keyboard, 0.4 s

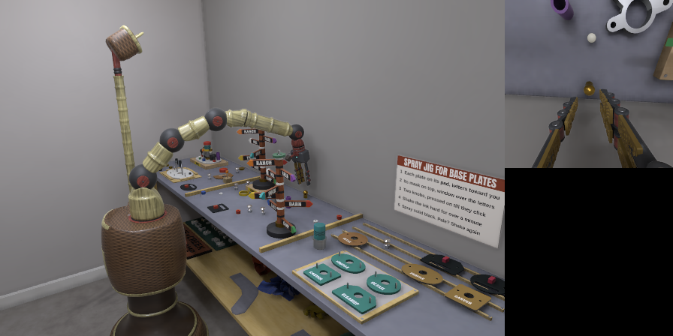R 249 659 1947, 16 98 13, -61 0 79, 41. Base. Camera 761, -1 28 96, 100 5 0

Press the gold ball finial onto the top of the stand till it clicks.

> d2 f25 w1
